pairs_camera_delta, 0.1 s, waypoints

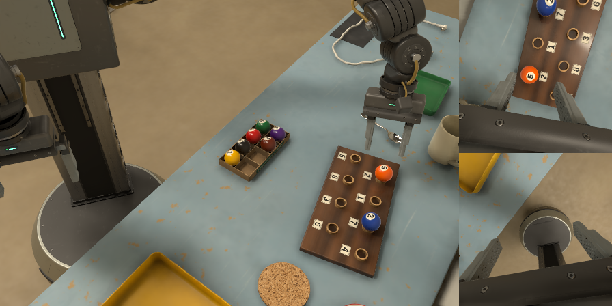R -324 47 707, 0 67 75, -96 20 -19, 110. L 332 -14 898, 1 86 51, -91 -20 35, 58. Camera 1554, 0 -67 -75

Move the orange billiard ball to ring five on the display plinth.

R: position x=+0 y=+0 z=+0 | L: position x=+14 y=+42 z=+36
